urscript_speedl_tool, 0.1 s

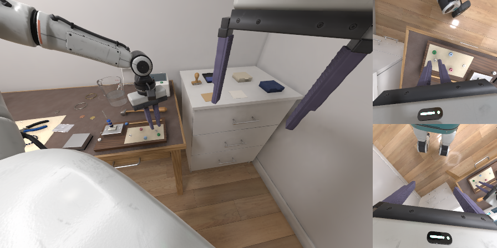R 123 142 195, 0 100 0, -83 0 55, 128. L -140 388 399, 0 100 0, -83 0 -56, 21. Camera 451, 0 69 72, 100 0 0

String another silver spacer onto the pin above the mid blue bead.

speedl(in_tool([0.000, 0.000, 0.000, 0.00, 0.00, 0.00]), a=5) # right
rq_move(0) # right
speedl(in_tool([0.000, 0.000, 0.030, 0.00, 0.00, 0.00]), a=5) # left
rq_move(214) # left
